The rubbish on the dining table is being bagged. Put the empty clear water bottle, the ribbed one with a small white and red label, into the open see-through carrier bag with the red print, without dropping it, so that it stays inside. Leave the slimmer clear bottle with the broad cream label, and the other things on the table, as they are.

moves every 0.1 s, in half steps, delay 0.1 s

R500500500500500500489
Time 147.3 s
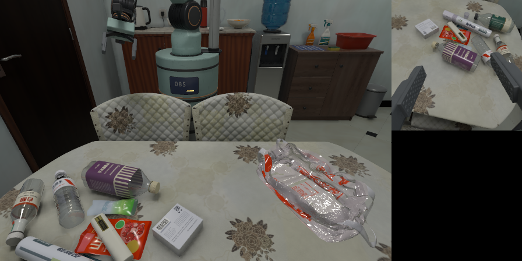C532 R436538429508554416407474474080e460421511

R497506492
R489518483502498499500
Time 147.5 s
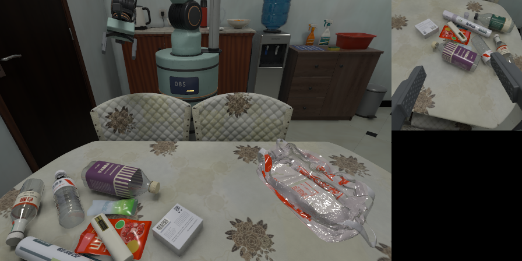C532 R436538429508554416407474474080e460421511

R480536465
R468554447506496498500
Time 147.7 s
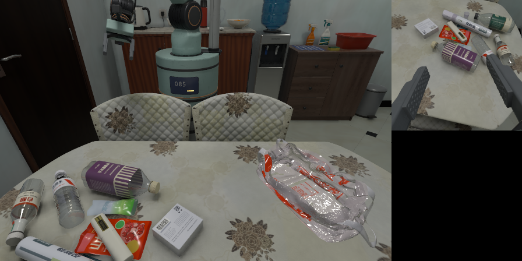C532 R435539427509555417407475474069e459422510

R459570433509494498500
R453582422510490497500
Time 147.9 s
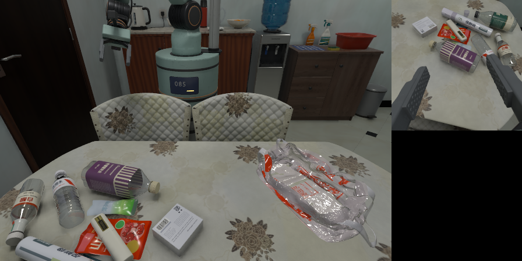C532 R432544422510556418407476472069e455425505

R451588419512488496500
R450590417515488496500
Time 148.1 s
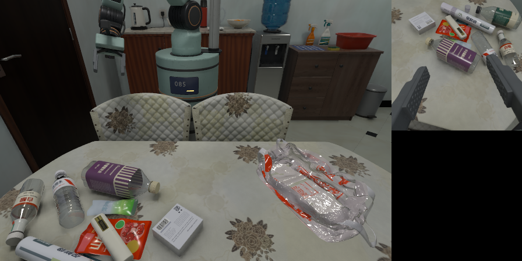C532 R428551416513558420408477469069e449430498

R450590417516486495500
R450590417516486495500
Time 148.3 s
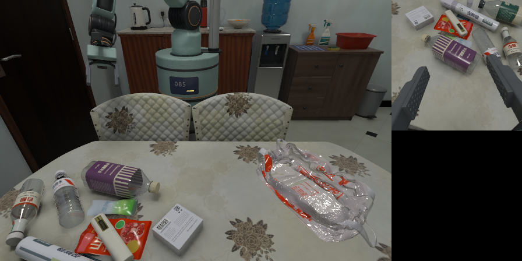C532 R424559408517562423409480464069e443437491

R450592417516486495500
R450592417517486496500
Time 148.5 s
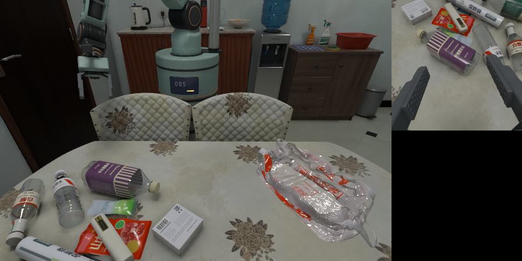C532 R420567401521565427410484459069e438444485

R451590419517486496500
R450590417517486496500
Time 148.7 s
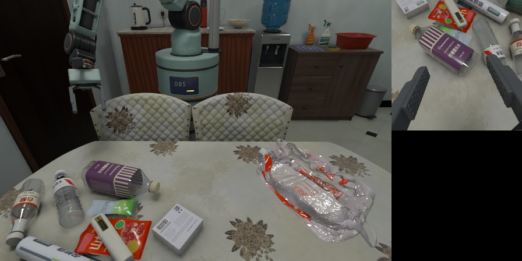C532 R416574394525568431412487455069e434453479

R450588417516486495500
R448590419515488496500
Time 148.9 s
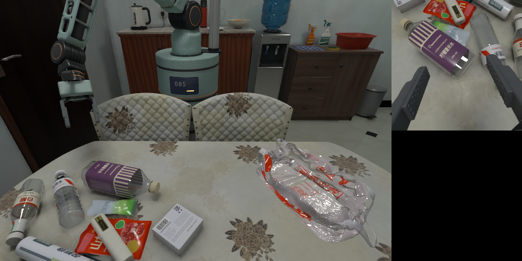C532 R411582387529571436414491450069e432462472

R451586419515488496500
R450584422513490497500
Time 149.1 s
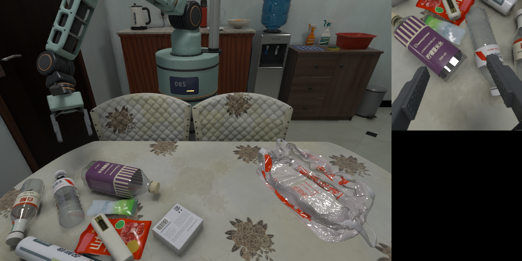C532 R407590380533573441416495447069e431473465

R455576428510492497500
R463566437506494498500
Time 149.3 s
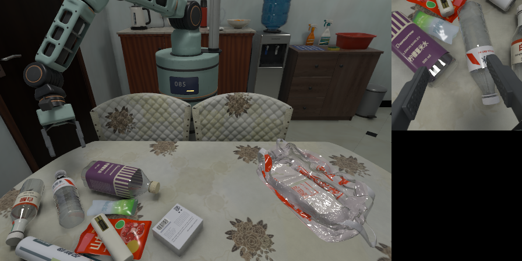C532 R403597374535575445417498444069e430486460

R471550451
R479534463502498499500
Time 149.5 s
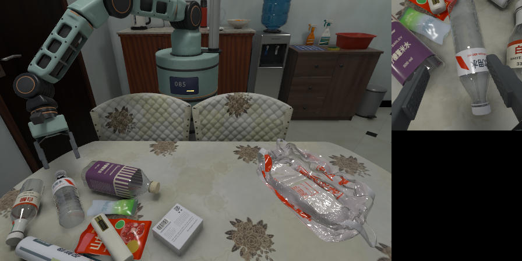C532 R400603369537576447418500442069e429498457

R485520478
hold
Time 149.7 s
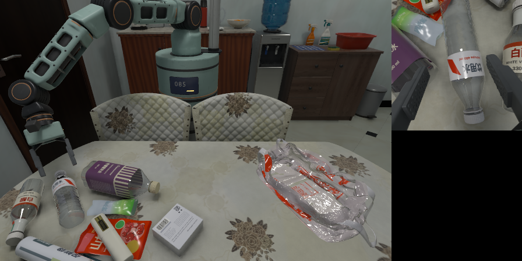C532 R398605366538577448419500442069e429507456

hold
hold
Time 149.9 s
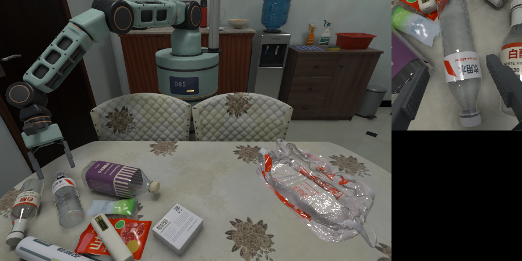C532 R398606365538577448419501442069e428510456

R500502500
R503516495
R507534489498498501500
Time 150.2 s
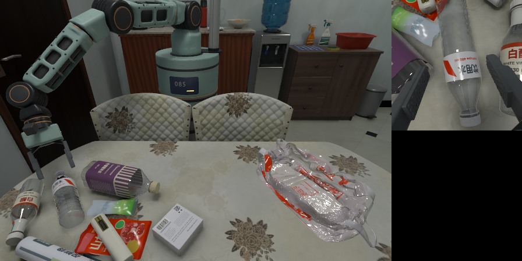C532 R397606365538576448419500442069e428510456

R510556484
R511570481
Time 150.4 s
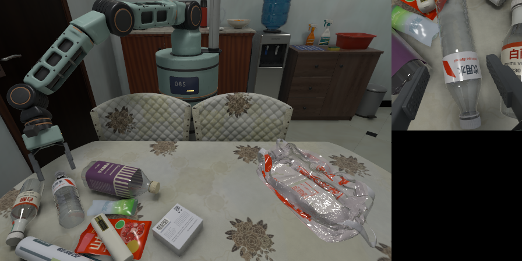C532 R398608364538576448419500442069e428513456

R509574485
R505568491
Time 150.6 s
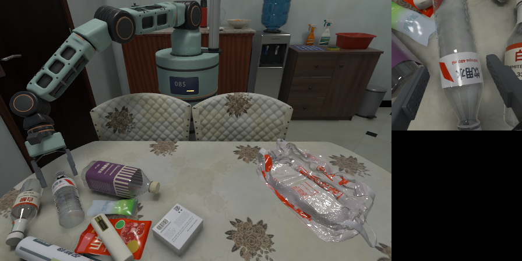C532 R399614363538576448419500441069e429520456

R503552495
R502536499500500500500
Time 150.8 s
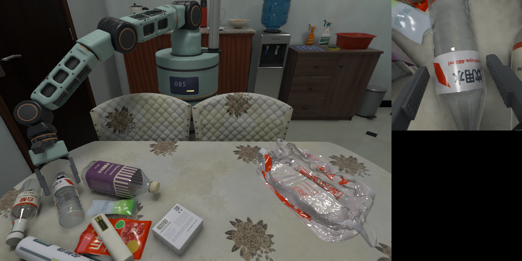C532 R399620361538576448419500441069e429528456

R502520499
hold
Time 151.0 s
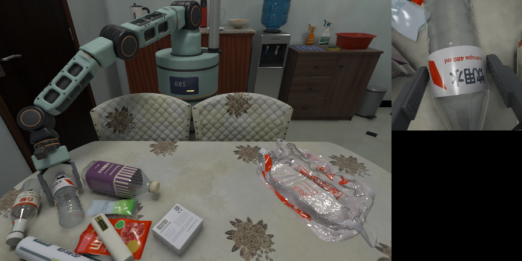C532 R400624361538576448419500441069e429533457

hold
R500498500500500500482
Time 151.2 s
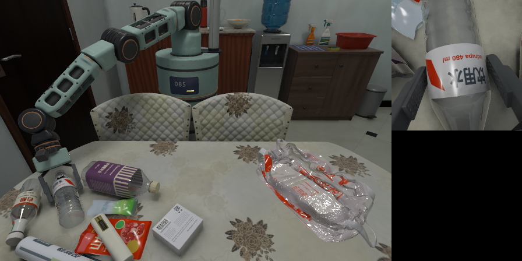C532 R400625361538577448419500441069e429535458

hold
R500500500
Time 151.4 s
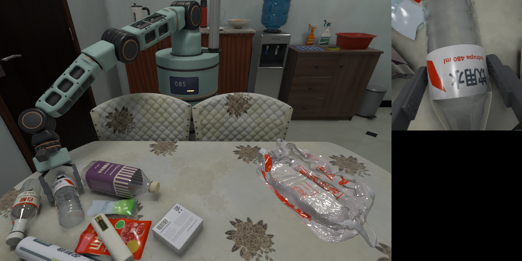C532 R400625361538576448420500441069e429536458

R500498503
hold
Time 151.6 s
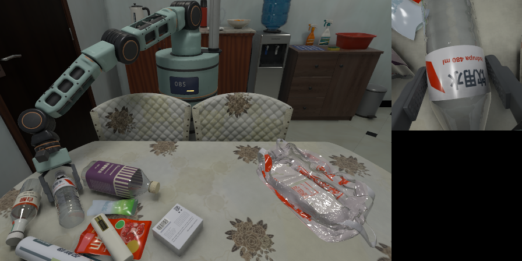C532 R400625361538577448419500441058e429536458

R498498501
hold
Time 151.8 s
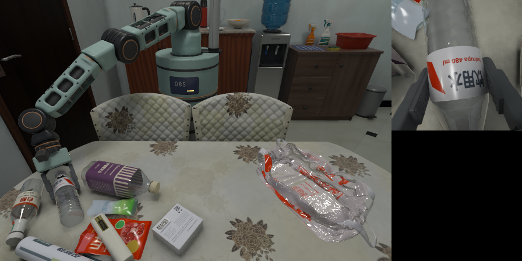C532 R400625361538577448419500441054e429535458

R500498500
hold
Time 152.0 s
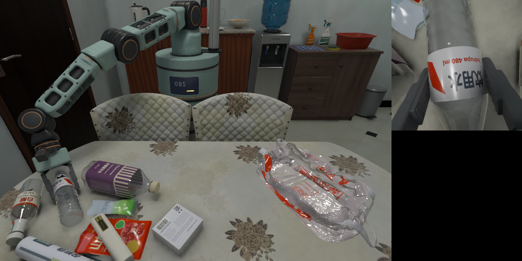C532 R400625361538577448419500441053e429535458

hold
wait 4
R501480502500500500494
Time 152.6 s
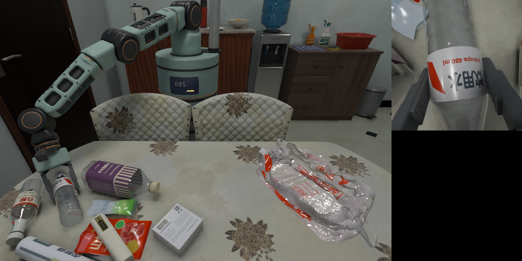C532 R400625361538577448419500441053e429535458

R501458502
R502424499
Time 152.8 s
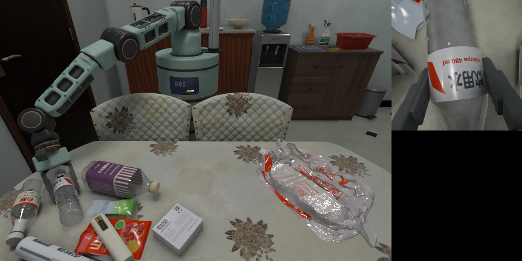C532 R400624361538577448419500441053e429535458

R504400499
R516380500
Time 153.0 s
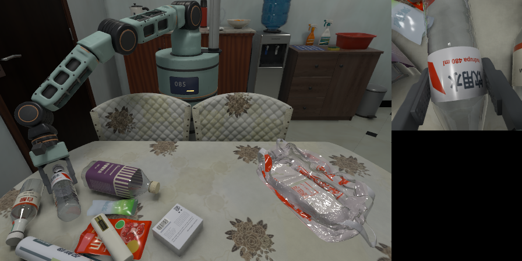C532 R400618361538576448419500441052e429527456

R535374503e529350485
R568388505e550346486
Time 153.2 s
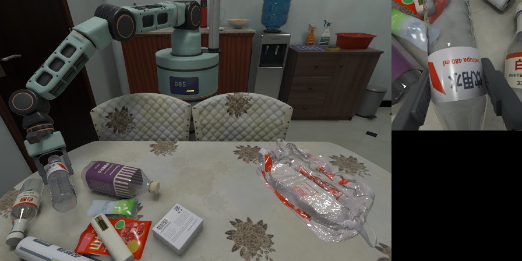C532 R401608361538576448419500441051e429516455

R593410505501500502500e560356488
R617440506e567376490
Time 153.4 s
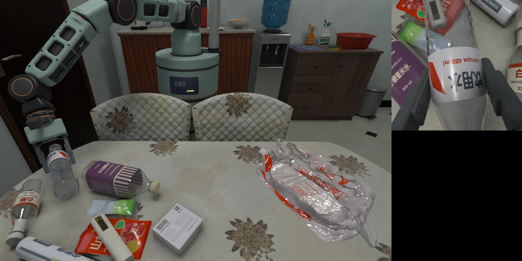C532 R406598361538576448419500441051e433503454

R630464506501502502500e565398492
R639484507503502500500
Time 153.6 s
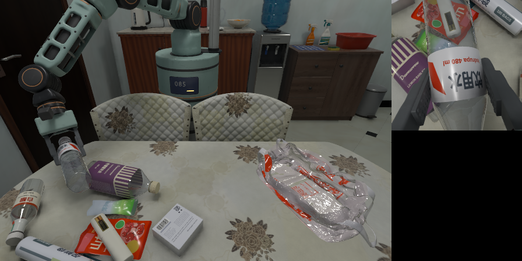C532 R416593362537577448419499441051e438492453

R640494506503504500500
R639496507504504502500
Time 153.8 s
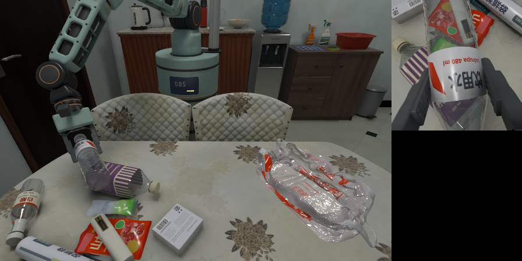C532 R428592362536577448419499442051e444484452

R640498506
R641496507504504502500
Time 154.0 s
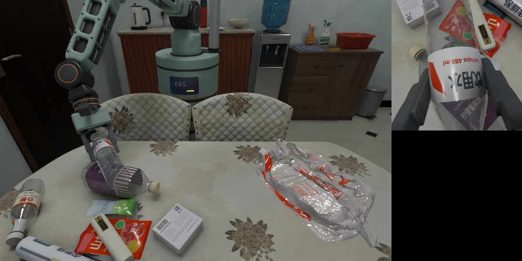C532 R439592363535578448418499443051e449479452

R641498507
R639496507504504502500
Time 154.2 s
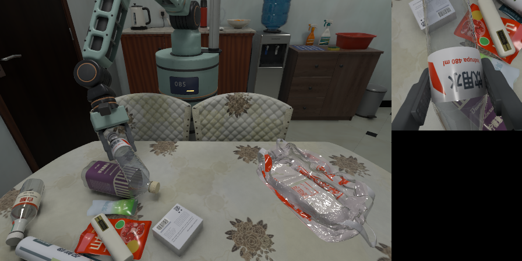C532 R451592363534578448417500444051e454475452

R639498507504504502500
R640496506504506502500
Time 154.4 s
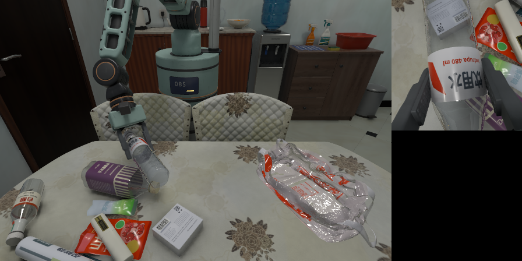C532 R463592364534579449417500445051e459471452

R641498507e563478496
R639498507502506503500
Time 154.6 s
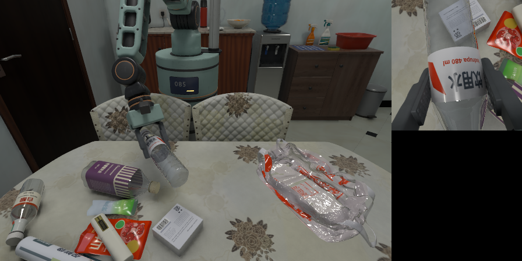C532 R475592364532580449416500446051e464469451

R637498508504506502500
R639498507504506502500
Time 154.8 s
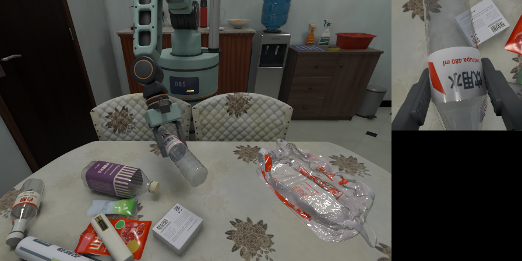C532 R486592365531580449415500448051e469467451

R639496507503506500500
R640498506501504502500
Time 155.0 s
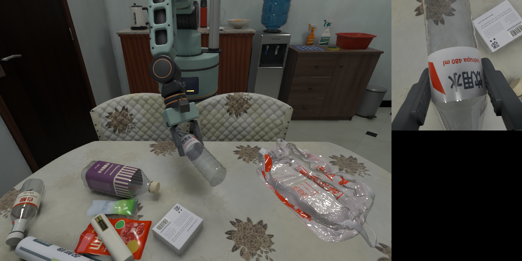C532 R498591365530581450414500449051e475466451

R640498509502504503500
R640498509502504503500
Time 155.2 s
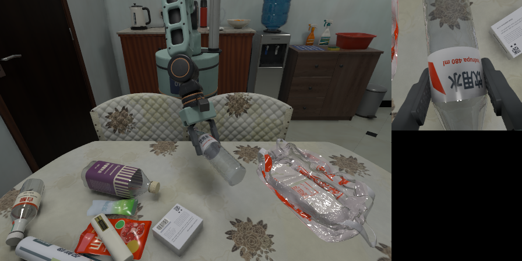C532 R510591366529581449413500450051e480465450

R639496507504506502500
R640498506503506500500
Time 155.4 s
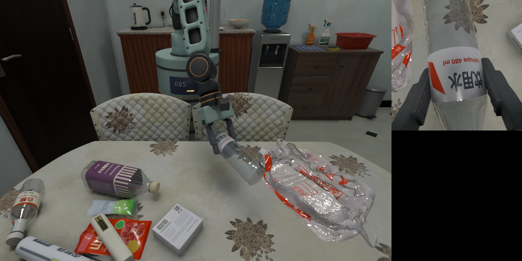C532 R521591366527582450413499452051e489465450

R640500506503506500500
R640502506501504502500
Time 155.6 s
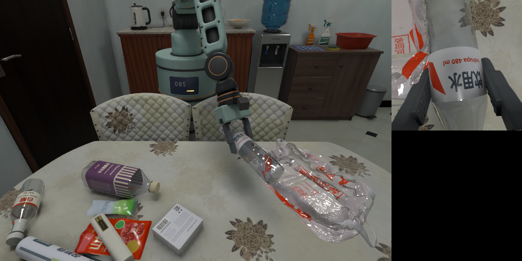C532 R533591367526583450412500453051e497466451

R639504507501504502500
R635506505
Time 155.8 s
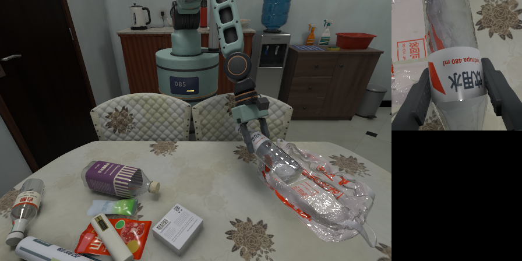C532 R545592367525583451411500454051e505467451

R630510506501502502500
R616510505501502502500
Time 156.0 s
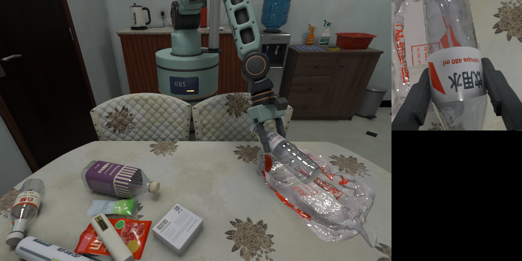C532 R556592368525583451411500455051e512469452

R598508504
R572506504500502500500
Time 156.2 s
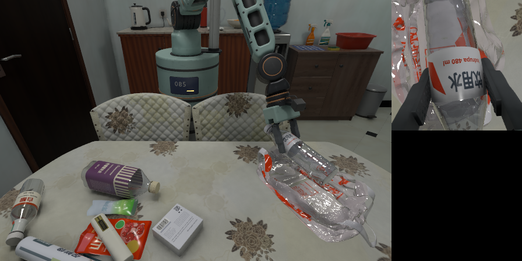C532 R566593368524584451410499456051e517472452

R552506504
R530504502
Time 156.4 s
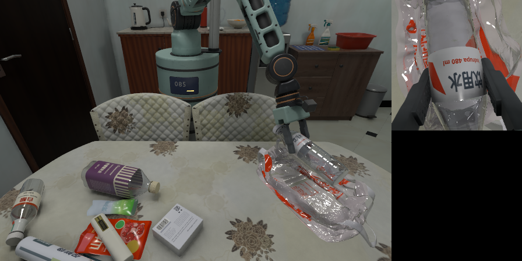C532 R572594368523584451410499456051e521474452

hold
hold
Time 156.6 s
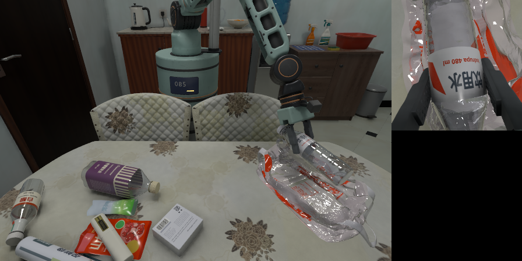C532 R575594369523584451410499456051e523476452

hold
hold
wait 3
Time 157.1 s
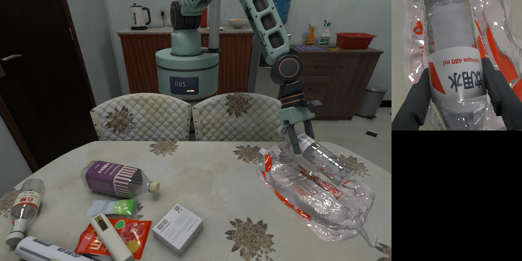C532 R575594369523584451410499456051e523476452

R498498501
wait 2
R500514497
R504534492499500498500
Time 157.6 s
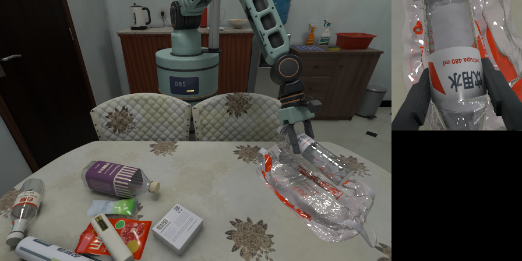C532 R575594369523584451410499456051e523476452

R506560485498500497500
R511578478493500495500
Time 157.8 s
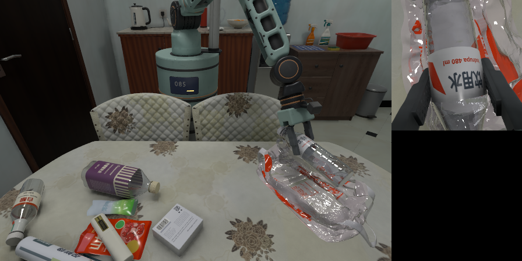C532 R575596368523584451410499456051e523478452

R511586478493500495500
R511588478492502496500
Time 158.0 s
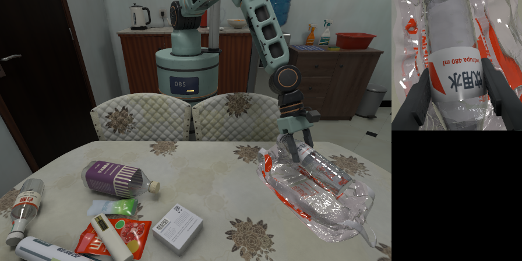C532 R575603367524583450410500456051e527483451

R508582481492502496500
R506572488489500496500
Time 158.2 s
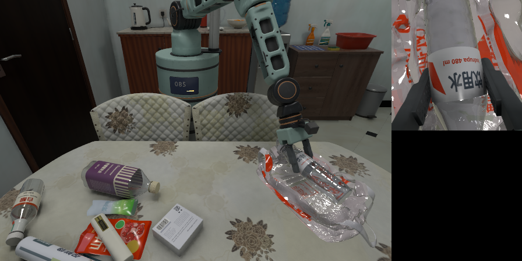C532 R576610364525582448410501456051e533490452

R507558489489500496500
R505548491489500496500
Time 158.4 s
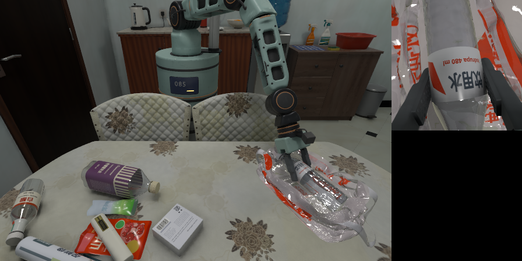C532 R577617363526580446410501457051e539497454

R507532492492500496500
R502524496495500497522
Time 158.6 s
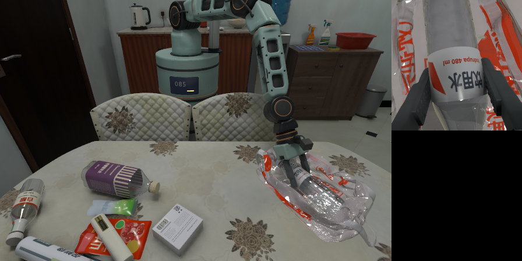C532 R577622363527578444410500457051e546503457

R502514499
R500506500
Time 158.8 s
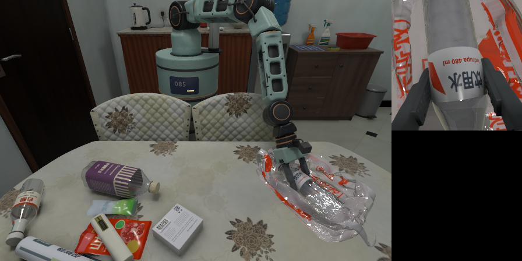C532 R578624362528577443410500457051e548507458

hold
hold
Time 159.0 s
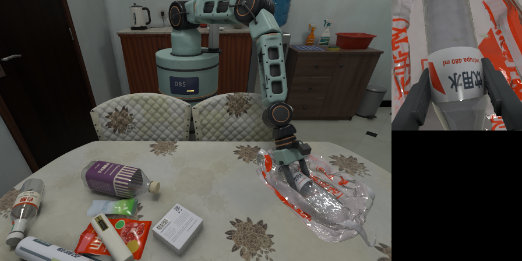C532 R578625362528577442410501457052e549508458

hold
hold
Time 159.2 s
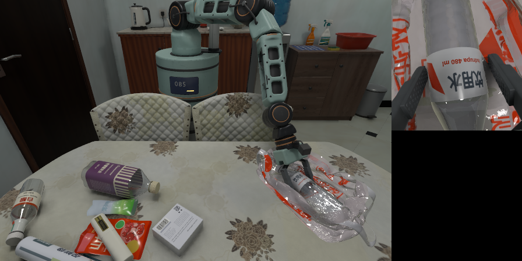C532 R578625362528576442410501457073e549508458

hold
R498484501
R498466501
